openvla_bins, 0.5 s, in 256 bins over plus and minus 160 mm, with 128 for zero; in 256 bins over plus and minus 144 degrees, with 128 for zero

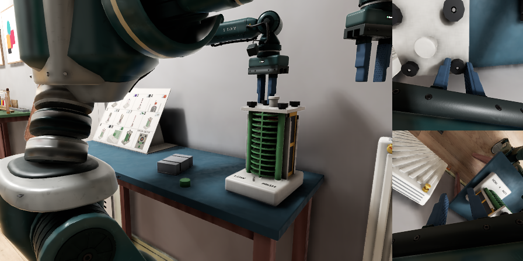R 356 -111 506, 0 98 18, -97 5 -25, 35. L 205 -91 730, 0 98 18, -54 -15 83, 26. Base. Camera 285, 0 -98 -18

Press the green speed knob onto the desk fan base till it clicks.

128 128 128 128 128 128 82 128 128 128 128 128 128 94 128 128 128
